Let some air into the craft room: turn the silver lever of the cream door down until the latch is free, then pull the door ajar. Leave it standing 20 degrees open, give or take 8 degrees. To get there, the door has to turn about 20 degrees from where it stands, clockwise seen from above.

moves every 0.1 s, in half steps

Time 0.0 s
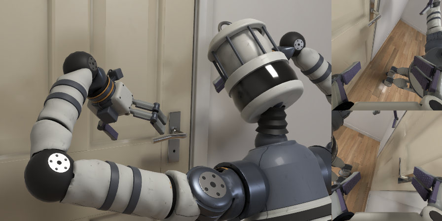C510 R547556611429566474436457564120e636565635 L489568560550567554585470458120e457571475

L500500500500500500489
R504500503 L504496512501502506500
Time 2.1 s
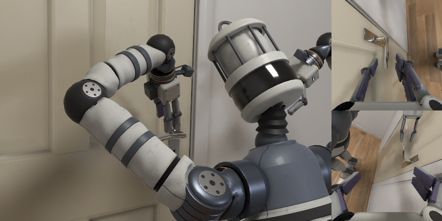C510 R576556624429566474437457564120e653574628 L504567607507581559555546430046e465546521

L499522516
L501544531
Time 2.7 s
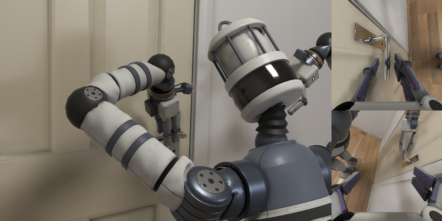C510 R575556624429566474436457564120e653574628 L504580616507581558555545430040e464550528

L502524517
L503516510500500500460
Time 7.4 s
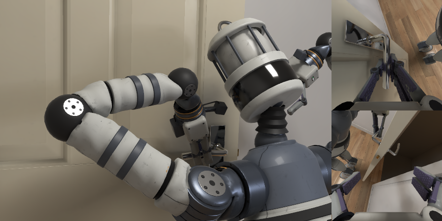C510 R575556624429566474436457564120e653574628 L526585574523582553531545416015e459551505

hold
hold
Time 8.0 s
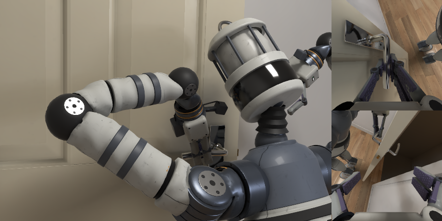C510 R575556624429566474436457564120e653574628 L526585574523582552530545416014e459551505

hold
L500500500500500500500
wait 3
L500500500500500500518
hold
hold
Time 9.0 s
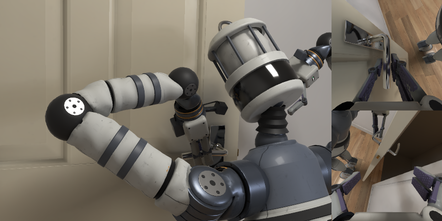C510 R575556624429566474436457564120e653574628 L526585574523582552530545416031e459551506

hold
hold
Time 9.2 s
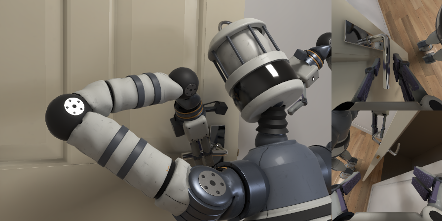C510 R575556624429566474436457564120e653574628 L526585574523582552530545416033e459551506

L497486490502498499500
L492466477502496499512
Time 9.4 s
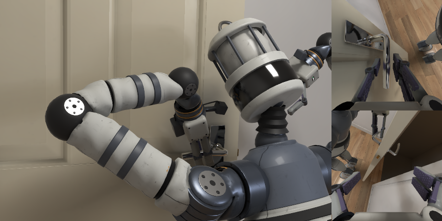C510 R575556624429566474436457564120e653574628 L526585574523582552530545416033e459551505

L480452458e496508466
L469446446500500500540e487524464
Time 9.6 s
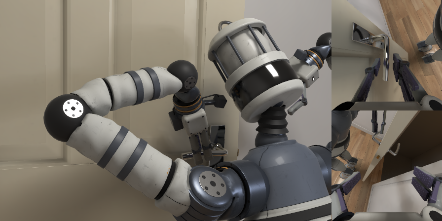C510 R575556624429566474436457564120e653574628 L525580571522581554532546417033e459551501

L457448437497500499540e485532456
L453454432497500499540e492530447
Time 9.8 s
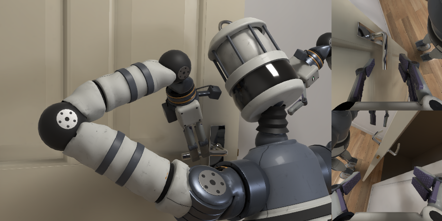C510 R575556624429566474436457564120e653574628 L520574563523581554532546417073e457555496

L451458429498500501540
L450464431498500501532
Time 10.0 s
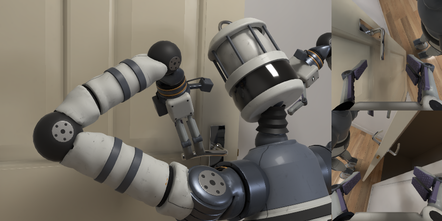C510 R575556624429566474436457564120e653574628 L515569556523581554532546417107e457558489

L455472440498500501500
L462478450
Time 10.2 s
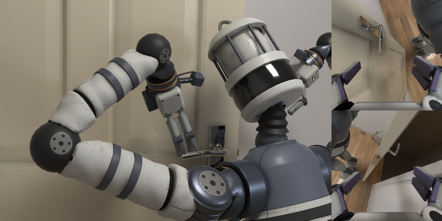C510 R575556624429566474437457564120e653574628 L510566549523581554532546417120e457561484

L476486467
L488494486
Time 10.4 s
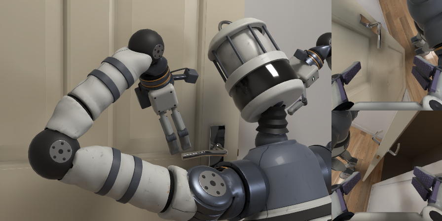C510 R575556624429566474436457564120e653574628 L507564545523581554532546417120e457563481

L496500497
hold
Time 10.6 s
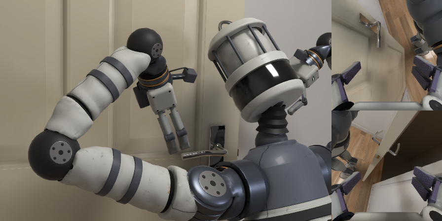C510 R575556624429566474436457564120e653574628 L507564545523581553532545417120e457563481

hold
hold
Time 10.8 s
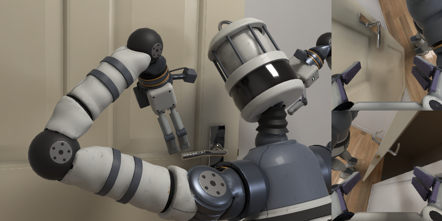C510 R575556624429566474436457564120e653574628 L507564545523582553532545417120e457563481

hold
hold
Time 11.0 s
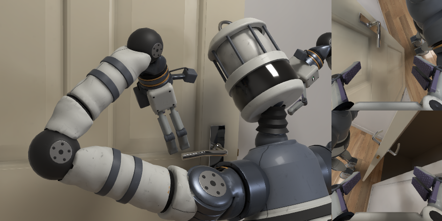C510 R575556624429566474436457564120e653574628 L507564545523582553532545417120e457563481

hold
hold
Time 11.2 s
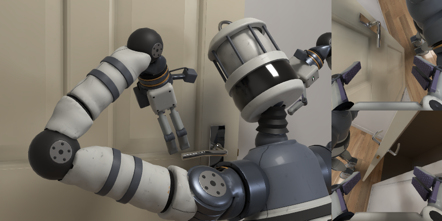C510 R575556624429566474436457564120e653574628 L507564545523582553532545417120e457563481

done
